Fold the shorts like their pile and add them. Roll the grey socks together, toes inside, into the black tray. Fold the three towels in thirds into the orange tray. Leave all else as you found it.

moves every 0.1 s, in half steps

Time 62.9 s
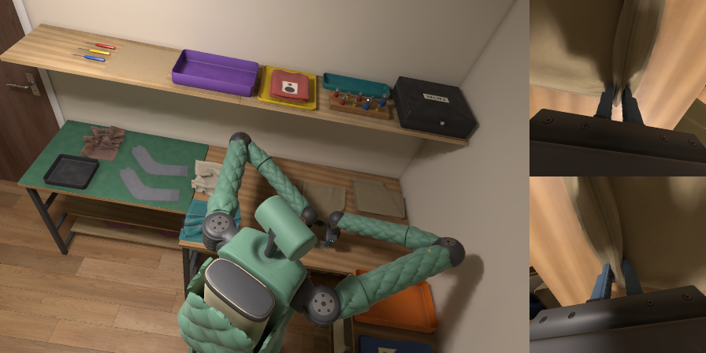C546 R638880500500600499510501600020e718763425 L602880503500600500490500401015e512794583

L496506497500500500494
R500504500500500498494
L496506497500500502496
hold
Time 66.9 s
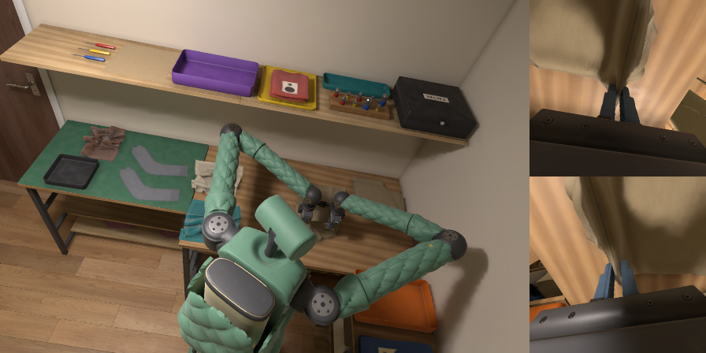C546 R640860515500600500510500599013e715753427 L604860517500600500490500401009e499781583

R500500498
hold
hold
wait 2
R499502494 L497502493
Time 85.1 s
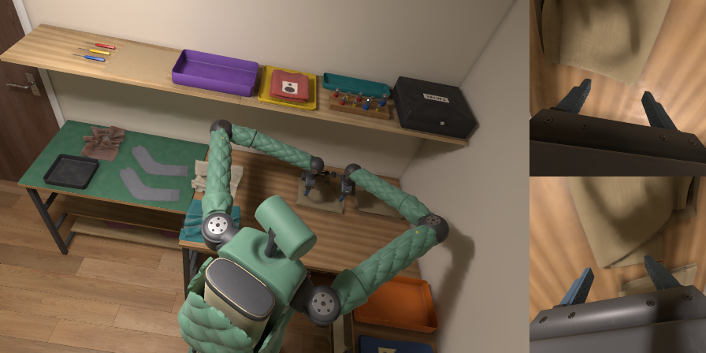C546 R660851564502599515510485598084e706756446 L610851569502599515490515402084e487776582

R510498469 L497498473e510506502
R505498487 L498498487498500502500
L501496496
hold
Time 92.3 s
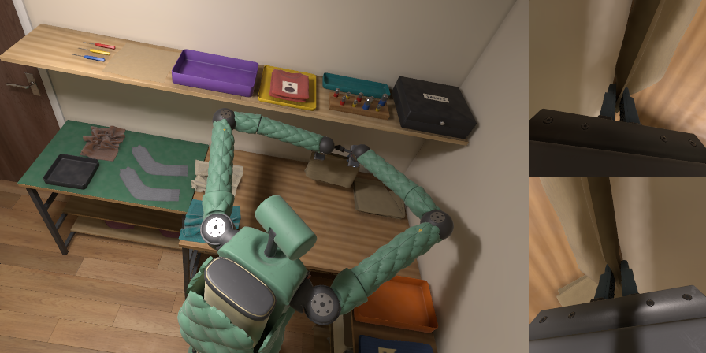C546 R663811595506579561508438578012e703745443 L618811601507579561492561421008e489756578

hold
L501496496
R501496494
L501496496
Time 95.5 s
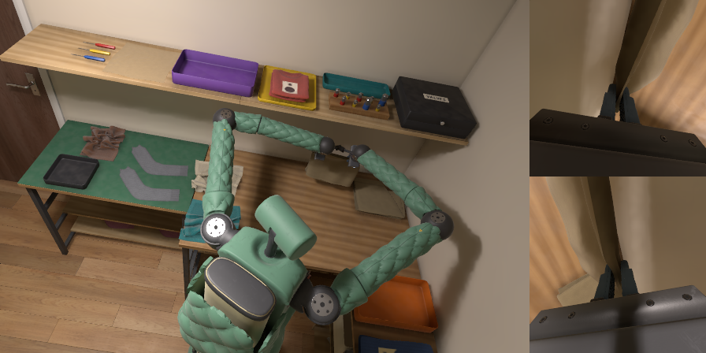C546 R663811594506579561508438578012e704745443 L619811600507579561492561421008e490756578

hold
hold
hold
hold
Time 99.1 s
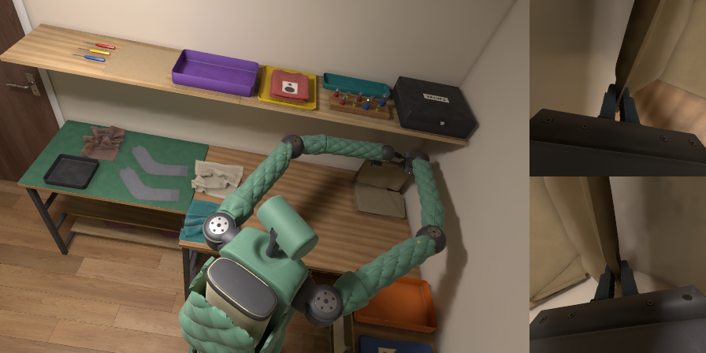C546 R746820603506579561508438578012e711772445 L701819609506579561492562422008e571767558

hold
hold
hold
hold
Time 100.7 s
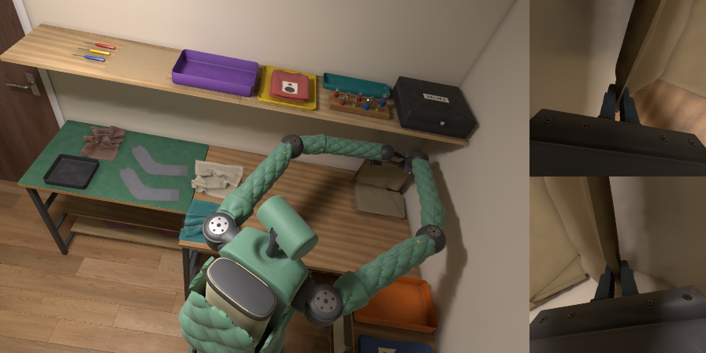C546 R745819604506579561508438578012e711772445 L701819610506579561492562422008e570767558

hold
hold
hold
R497498504 L497500506
R498504512 L498506512
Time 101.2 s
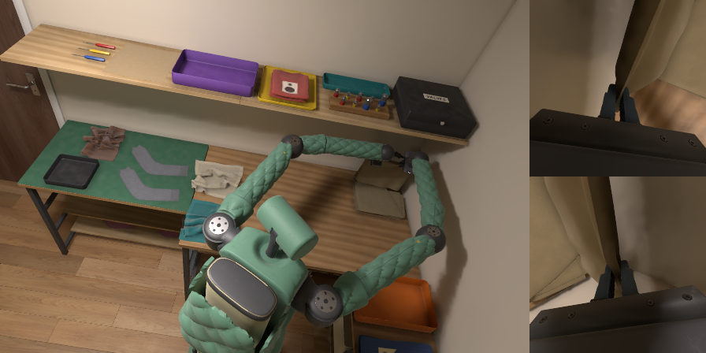C546 R745820604506579561508438578012e711772446 L701820610506579561492562422008e570768558

R499514516 L499516516
R501524514 L499526516e531534487
R496532497 L498534498502500500500e527532489
R494536477504500499500 L494534477504500499500e517530495
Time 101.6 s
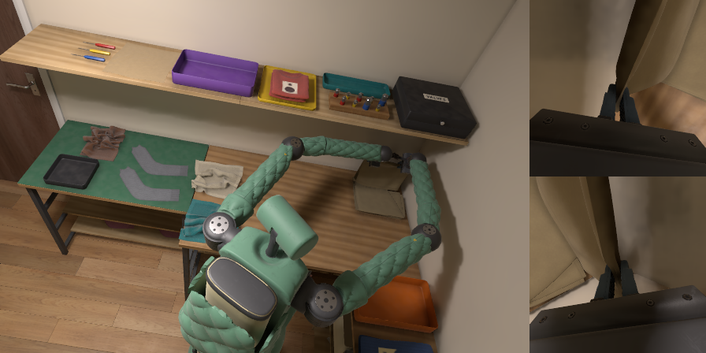C546 R746826607506579561508439578012e710776448 L701826613506579561492562422008e572770558

R495534462 L493536462504500499500e515532497
R494536456504500501500 L492536458504500499500e515532497
R491534460504500501500 L491536460504500501500e520528493
R491536460504500499500 L491538460504500501500
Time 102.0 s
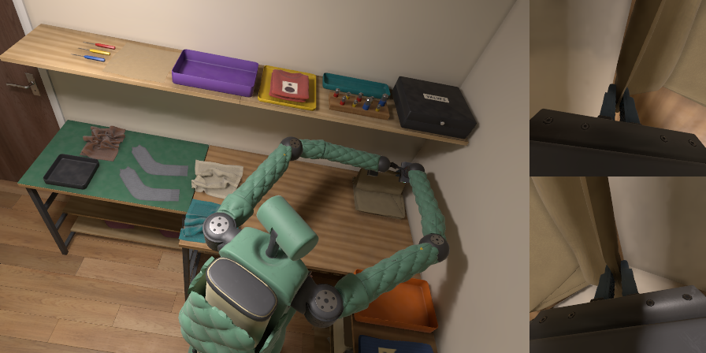C546 R745835598506577564508436576012e716778438 L700835604507577564492564424008e570772559

R493532460504500499500 L494534458504500499500
R494532456504500499500e515528474 L494532458504500499500
R492530456504500499500e513522474 L494530458504500501500
R492528454504500499500e513524472 L492530454506500501500
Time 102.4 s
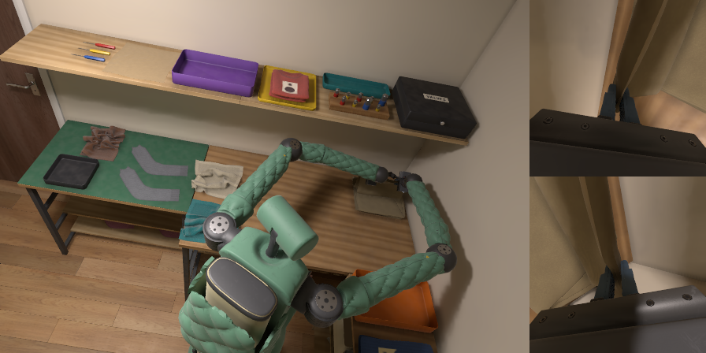C546 R744843589507574567507433574012e721780427 L699843595507574566492567426008e571774560

R494528456504500499500e513530476 L492530456506500499500
R494530458506500501500e512532478 L494530458504500499500
R492532458e511530476 L493532460504500499500
R492534458504500499500e510528479 L494532458
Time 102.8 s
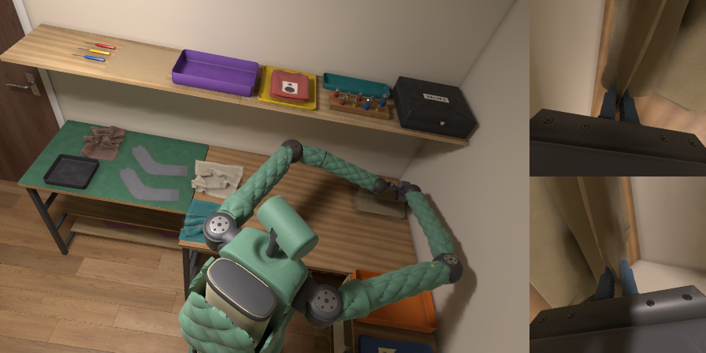C546 R743849581507572569508430571012e725782417 L699849587507572569492569428008e572776559

R492534458504500499500e508526477 L492534458504498501500
R494532456504500499500 L492534456504498499500
R494532458 L494534458504500499500
R494534458504500501500 L494534458
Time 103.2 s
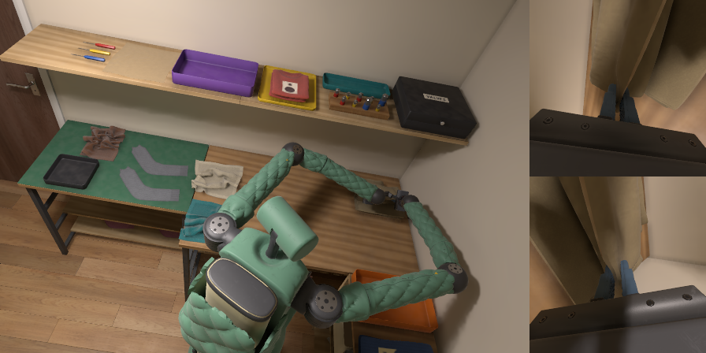C546 R743858570508570571507428569012e727784409 L698858577507570571493572431008e574780558

R492534458 L494532458504500501500
R494532458504500499500 L493532460504500499500e530528483
R493528464 L494530464504500499500e528524483
R494526468502500498500 L494526468
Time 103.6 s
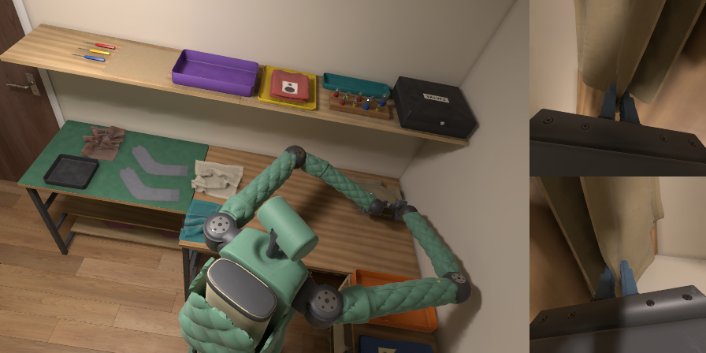C546 R742866562508567573507426567012e729788401 L697866568507568573493574433008e577783556

R494518477 L494518477502500500500
R495508485 L496508487
R495500493 L497502495
hold
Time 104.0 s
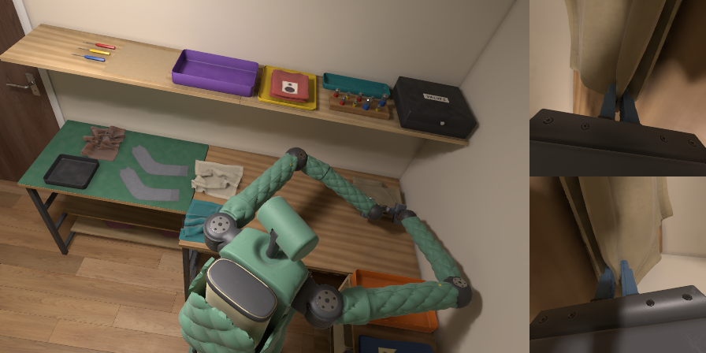C546 R742869558508567574507426567012e729789398 L697869564507567574493574433008e579784555

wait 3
R496496499
hold
L496496497
R495496493498500500500 L497496493498500500500
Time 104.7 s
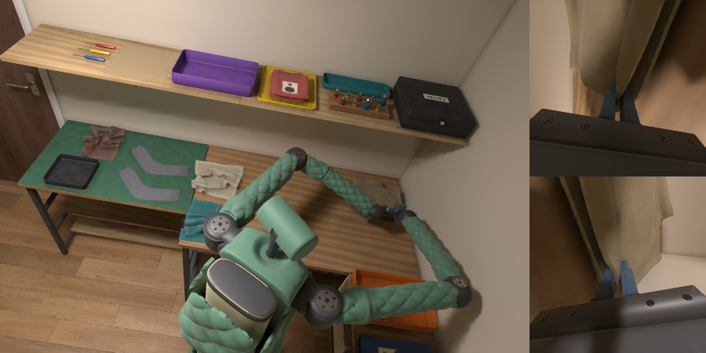C546 R741869558508567574507426567012e729789398 L697869564507567574493574433008e579784555

R497496485 L496498487
R497496483496500501500 L497498485496500499500
R497498485496500501500 L497498485496500501500
R496498491 L496498491
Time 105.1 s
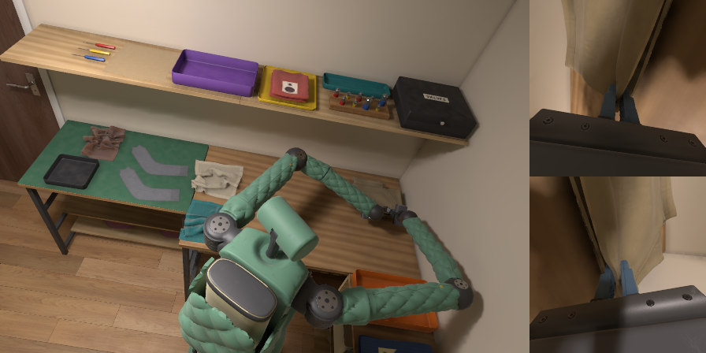C546 R741869556507569572507428569012e730789396 L697869562507569572493572431008e579785555

R495498495498500500500 L497498495
R496496497
hold
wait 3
R496496497500500500522 L498498500500500498526
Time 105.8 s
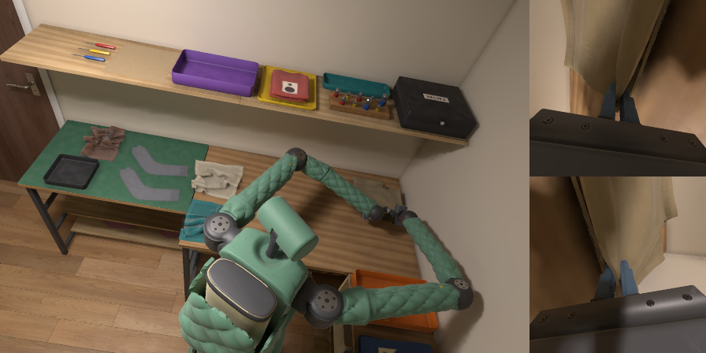C546 R741869555507570571507428569012e730788396 L697869561507569572493572431008e579785555

hold
hold
R496496499
hold
hold
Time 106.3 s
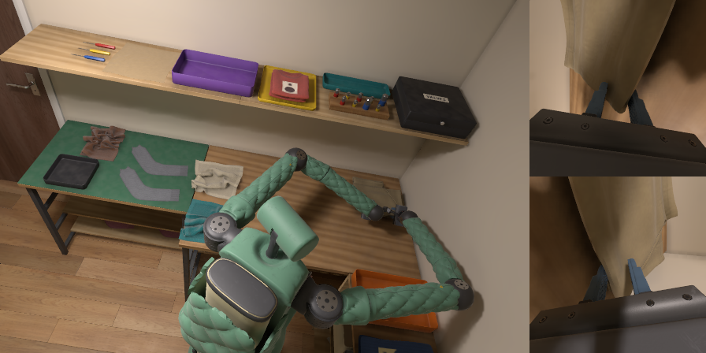C546 R741869555507570571507428569034e730789395 L697870561507569572493572431034e579785555

hold
L496494497498500500500
R496494497498500500500
R495490493496500499500 L497490495496500501500
R496486491494500499500e497494514 L498486491494500501500
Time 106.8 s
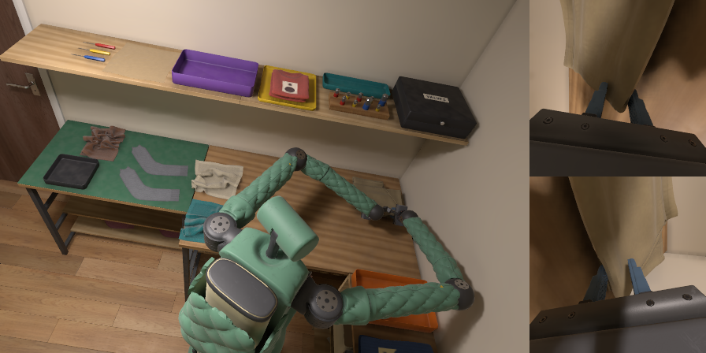C546 R741869555507571571507429570034e730788395 L697869561507571571493571430034e578785556

R494482487490500500500 L496482487490500500500
R493476484487500502500 L495478483487500502500
R493474480486500501500 L495474483486500501500
R495472483484500501500 L495472483484500501500
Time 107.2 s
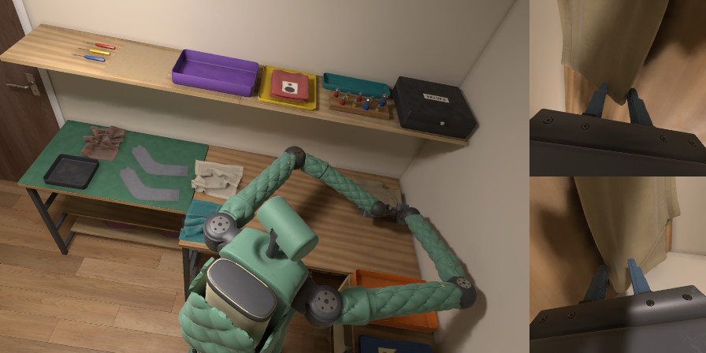C546 R741865551507576564508435576034e729784395 L696865558506577564492564424034e576784557

R496468491479500502500 L494468491481500503500e495502503
R492466499477500502500 L492466499477500502500e495504505
R487460506475500501500 L491460506475500501500e486504510
R484458509475500501500 L486460510475500501500
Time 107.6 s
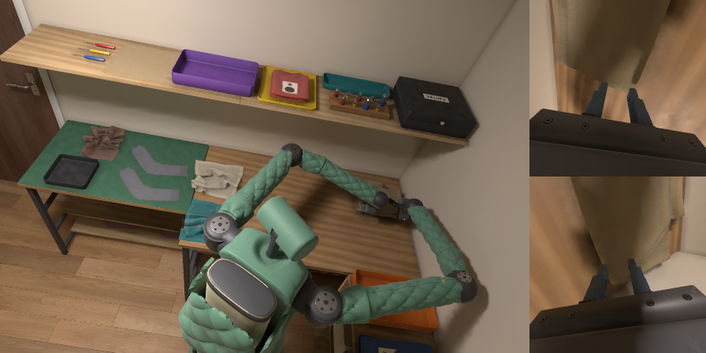C546 R740858551505586551509449585034e728778400 L695858557505586551491551414034e572782560

R486456512477500502500 L483458513479500502500
R488462512481500503500e485482558 L486464512483500503500
R488474510487500502500 L490472510487500502500
R493480507494500501500 L493480507492500500500
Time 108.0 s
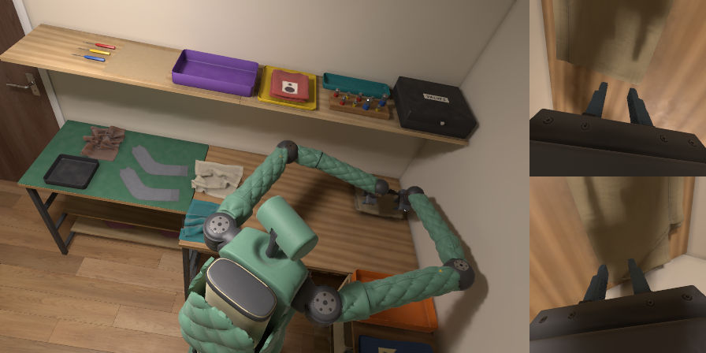C546 R737851553504592539510461592034e726772408 L693851560504592539490539408034e567781563

R495490503496500499500
L498496500
hold
hold
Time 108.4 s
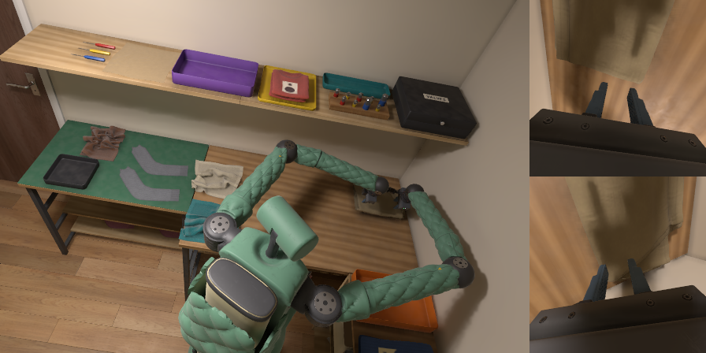C546 R737850554504593537509463592034e725771409 L693850560503593537490538408034e567781563

hold
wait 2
R498498498
hold
hold
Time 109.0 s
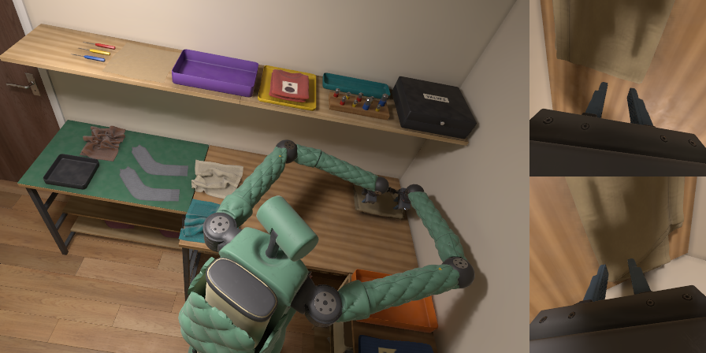C546 R737850554504593537509463592034e725771409 L692850560503593537490538408034e567781563

R496496501500500500492 L498496500500500500492
R493496507 L499498506
R489500516502500500500 L501500516502500498492
R482504533504500499492 L504506531
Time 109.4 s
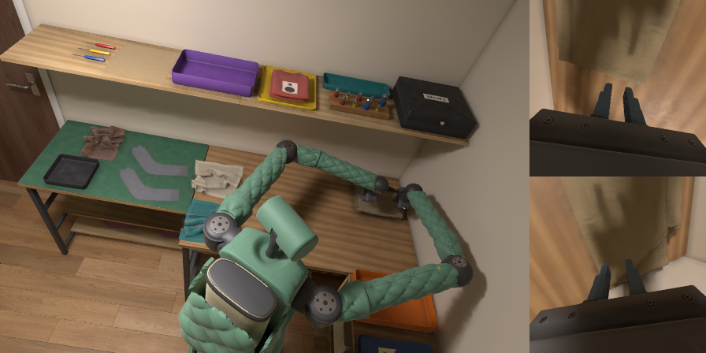C546 R736851557504592538510462592018e725772411 L693851563504592538491539408020e567781563

R477508549504500499500 L506512544504500499492
R472512562506500499492e482522572 L508518556506500499500e518522491
R471518566506500499500e480524576 L509520563508500500495e523522488
R475518567508500500496e478532575 L509520563508500500500e524528490
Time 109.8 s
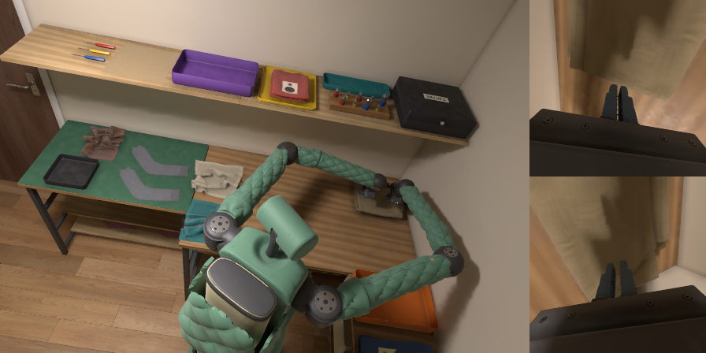C546 R731855570504591542509458590002e722774422 L696855575504591542491543410004e568783563

R481520568508500500500e478538575 L509522561507500497497e523532488
R487522567509500498497 L507524562507500497500
R492526566507500497500 L504526564508500500500
R498530565506500499500 L505530562506500499500
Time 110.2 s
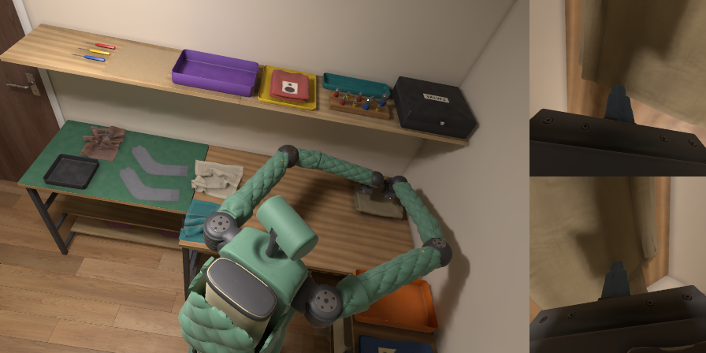C546 R729861585504589546509454588000e718779434 L698862589504588547491547412000e570788562

R501532559506500499500 L503530558504500499500
R502530553e467550569 L503530551504500499500
R502526545504500499500e467544567 L502524543504500499500
R500516533e472542550 L499516528504500499500
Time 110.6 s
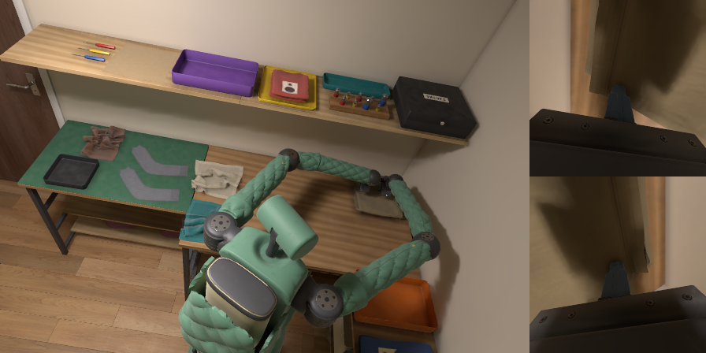C546 R730868596504587549509451587000e713786445 L699869600505587549491549413000e571793561

R501508518 L497508516
R499502506 L499502506
hold
hold
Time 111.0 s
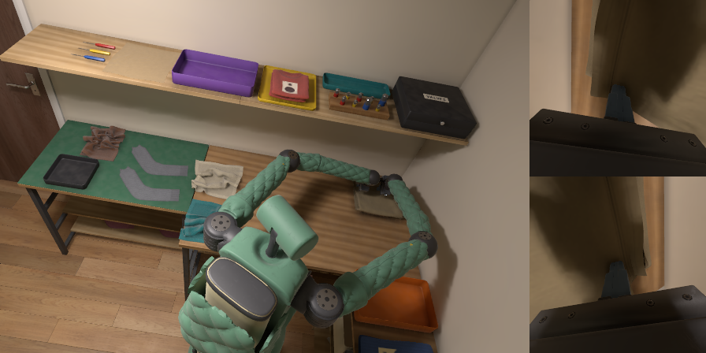C546 R731869598504587549509451586000e712788448 L699870601505587550491550414000e572794561

L496496499
hold
hold
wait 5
R497496504 L498498502
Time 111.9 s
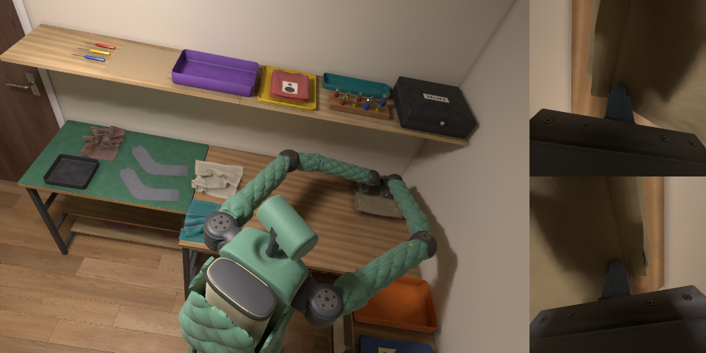C546 R731869598505587549509451586000e712788448 L699870602505587550491550414000e572794561

R497498507 L499498506
R498500512 L498500512
R499500516 L499500516
R498502522 L498502522
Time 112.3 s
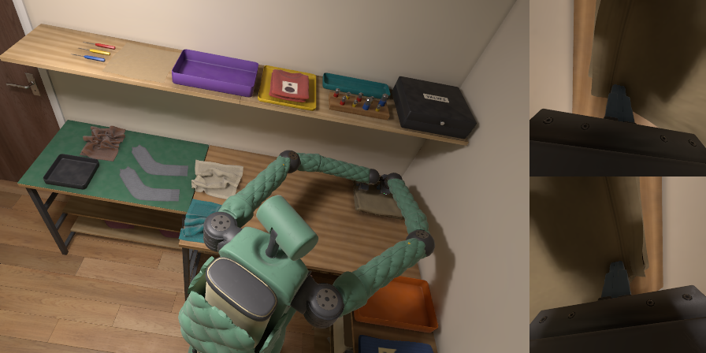C546 R731870601504587549509451587000e710789450 L699870604505587550491550414000e572795560

R500504524 L500504524
R500506524 L499506526
R500508524 L500506524e528524479
R500510524 L500508524e529520477
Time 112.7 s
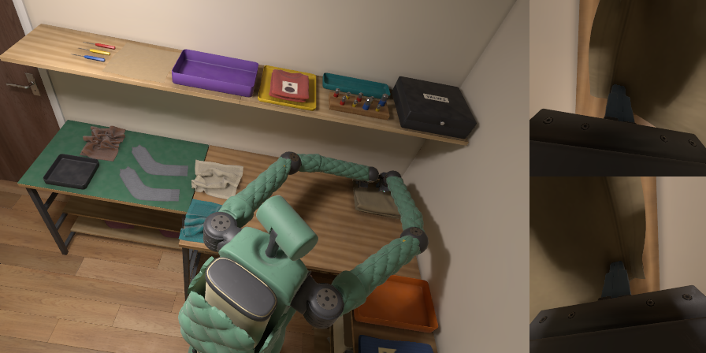C546 R731871606504587549509451586000e707793456 L700871610505587550491550414000e574796559

R500510524 L499510526e531530477
R499510526 L499512528
R501512527 L499514528
R499514526 L499516528
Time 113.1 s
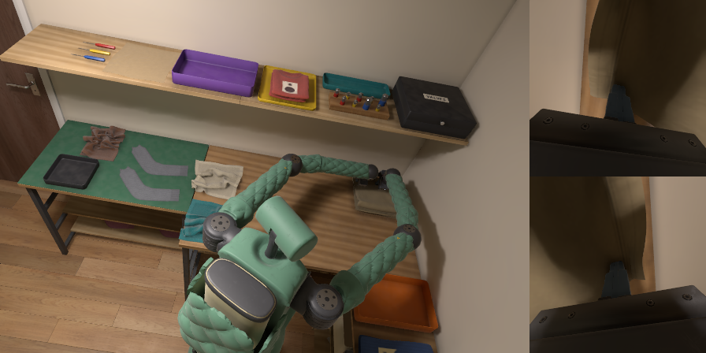C546 R732871611504587549509450586000e702796462 L700871614505587550491550414000e576798558

R500514522 L499516526
R499514518 L498516522
R497514514 L497516516
hold
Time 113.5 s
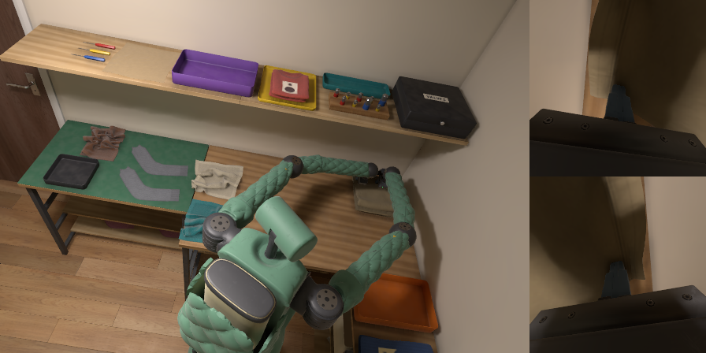C546 R732871614505587549509451586000e699798466 L701871617505587549491550414000e578799557

R497514506 L497516507
hold
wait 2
R495512503 L495514505
R494506501 L495510505
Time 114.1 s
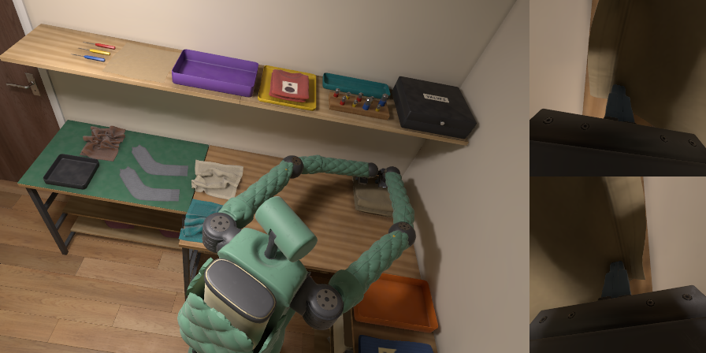C546 R732871614505587549509451586000e698798467 L701871617505587549491550414000e578799557

R492498499 L495500503
R492490499e490504510 L494490501e516516489
R492478499 L494480499e516502489
R492466499 L494468499
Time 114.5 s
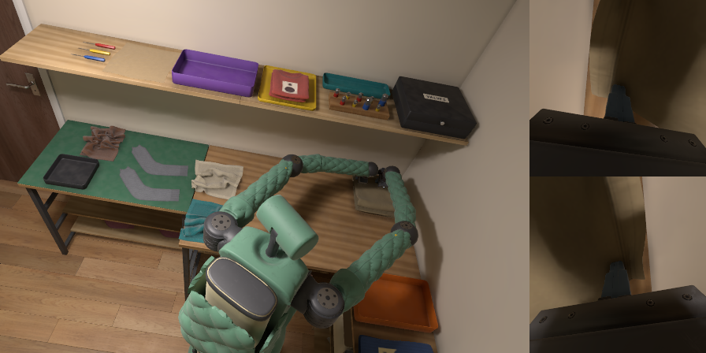C546 R732870615505587549509451587000e700795465 L701871618505587549491549414000e577798557

R495460503502500498500 L495458503
R498460510 L496462509
R497474518 L499476516
R498488522 L498490522
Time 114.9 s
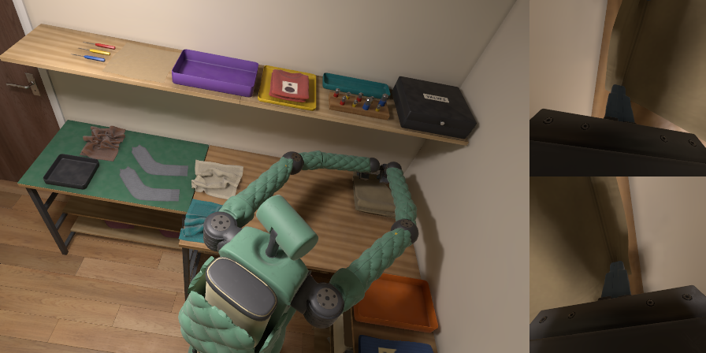C546 R732864617505586550508450586000e698793467 L701864620505587550491550414000e577794557

R498498524 L499498526
R499500526 L499500528
R498502522 L500506520
R497510514 L497512516
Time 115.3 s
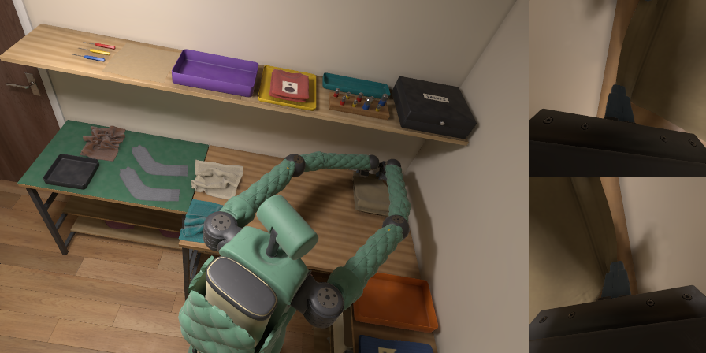C546 R732864623505587550509450586000e691797474 L701864626505587549491550414000e580797555

R496518509 L498520512
R495522507 L496524511
R493520505500500500500 L497522507
R496516499 L495518505
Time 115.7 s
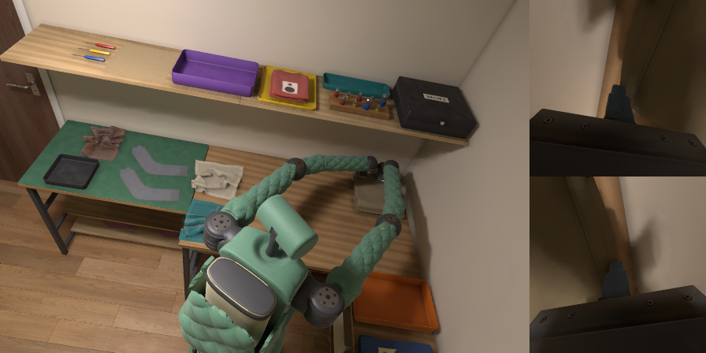C546 R733870626504587550509450586000e686802479 L702870629505587550491550414000e582801553

R494510497 L496512499
R493502495 L496506499
hold
hold
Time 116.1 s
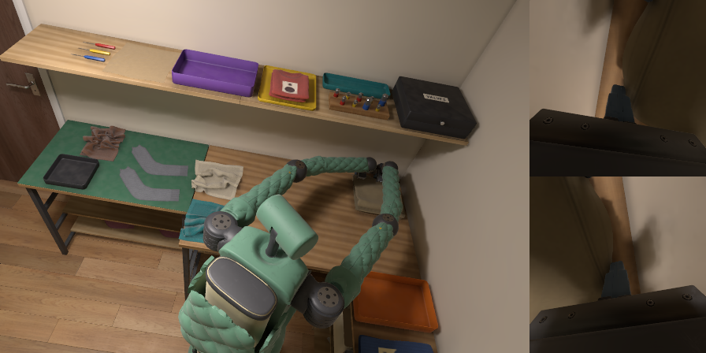C546 R733873626504587550509450586000e685804480 L702872630505587550491550414000e583802552

hold
L495496495
R494492489 L493494493
R495492485 L494494489
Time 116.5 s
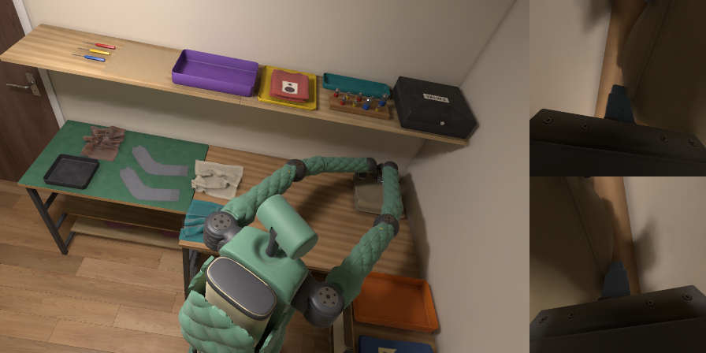C546 R733873626504587550509450586000e685804480 L702872629505587550491550414000e582802553

R495490481 L495494485
R492490478e490510510 L496494479
R495492475e493506505 L494494478e519510483
R494492477 L494494477
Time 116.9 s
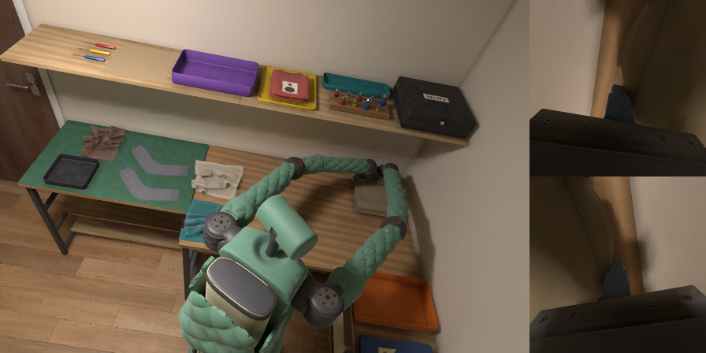C546 R732872622505587550509450586000e691800474 L701872625505586550491550414000e580800555

R494494477 L496492479
R494496478 L495498481
R495498481 L495498483
R495500485 L494496487
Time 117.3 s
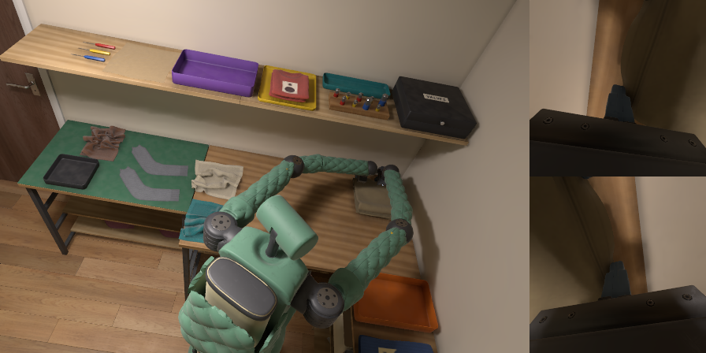C546 R732871618505586550509449586000e696798469 L701872621505587550491550414000e578799556

R496500489
L497496495
hold
R497500493
hold
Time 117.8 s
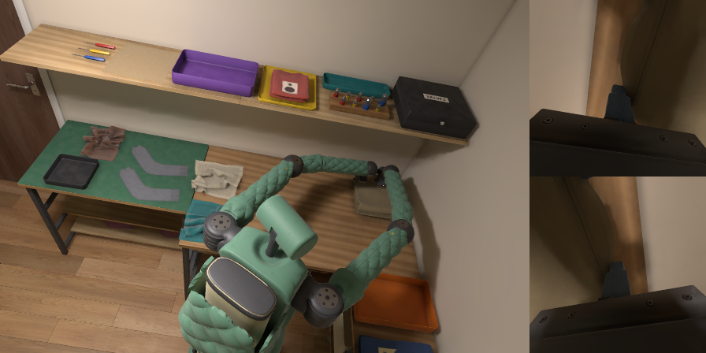C546 R732871618505586550509449586000e697797468 L701872621505587550491550414000e578799557

hold
hold
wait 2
R497496495 L496492497
R497490493 L496488497
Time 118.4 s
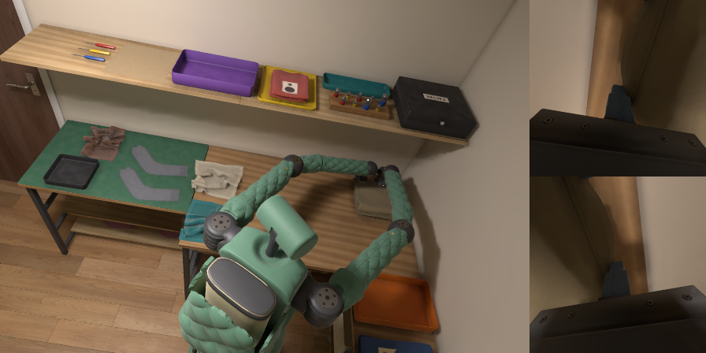C546 R732871618504586550509449586000e697797468 L701872621505587550491550414000e578799557

R498482491 L497478495498500500500
R498472489496500499500 L495470493
R496460489494502499500 L494464489496500499500
R493454484494502501500 L491460484494498499500
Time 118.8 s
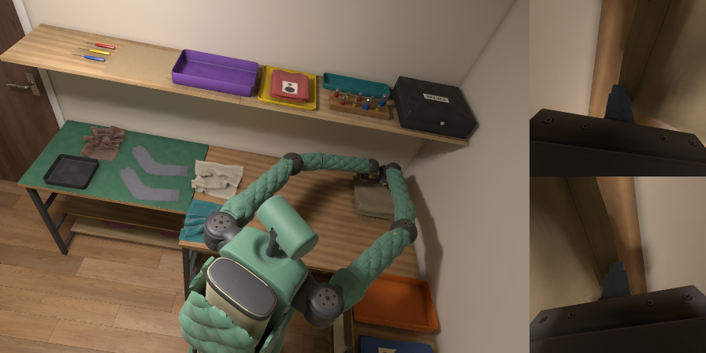C546 R732865616505588548509452587000e698794467 L701866619505588548492548413000e576796558

R489454473491504502500 L482454474490496500500
R487454463489504502500e495480507 L472452466488496500500
R485450452487506504500 L462452454486496497500e481484517
R482450446485506503500 L455452449486494497500e472480519
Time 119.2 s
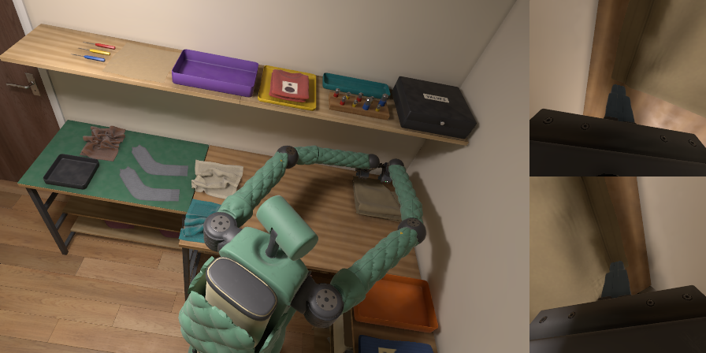C546 R729856607504592540514460590000e702785462 L694856611504592540495540409000e569790562

R480454441487504504500 L451454444486494499500
R482454442487504504500 L451458444486494499500
R482464444487506504500 L453466448488494500500
R481468450487506504500 L456466451486494499500
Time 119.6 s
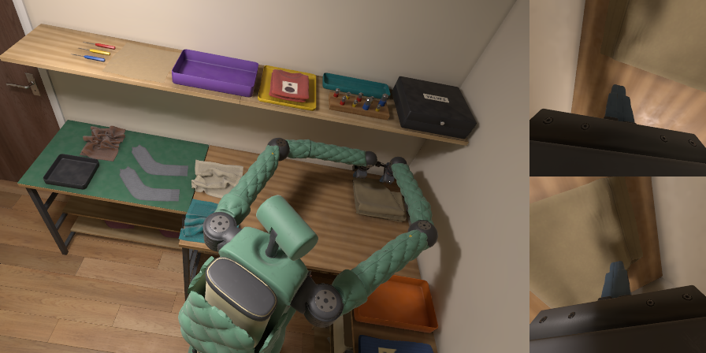C546 R726848595504595532518468593000e707776453 L685848599503595532499532405000e557784569

R483470452487506504500e501488496 L458472453486494499500e478500508
R483472452487506504500e499488496 L458474453488494500500
R483472452489506502500e501490494 L457476455490494500500
R483478452489506502500e501494494 L459476456488494500500
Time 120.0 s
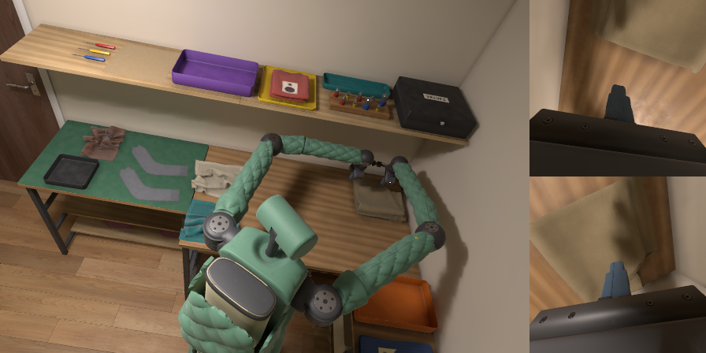C546 R723843586503597524523476594000e710769446 L677843591503597525503525403000e548781572

R483480460489506502500 L464482463488494500500
R486486465491506502500 L469486468490494500500
R490490476493504503500 L476492477494496501500
R493492484 L485494485496498501500
